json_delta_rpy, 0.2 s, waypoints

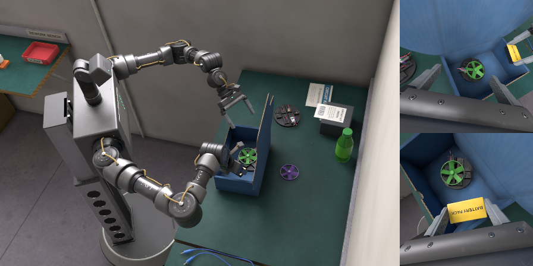R 553 -268 132, 33 30 -90, 65 -76 -1, 75. L 634 -59 184, 35 -65 -67, -88 -48 0, 106. Base. Camera 407 -1284 1664, 2 63 -78, 97 -18 -13

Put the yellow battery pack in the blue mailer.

{"right": {"position": {"x": 10.9, "y": 27.9, "z": -34.2}, "rotation": {"roll": -0.5, "pitch": 0.1, "yaw": -1.5}, "grip": 0.64}, "left": {"position": {"x": -0.4, "y": -0.3, "z": 0.6}}, "base": {"forward": 0.1, "left": 0.0, "turn_left": 0.0}}
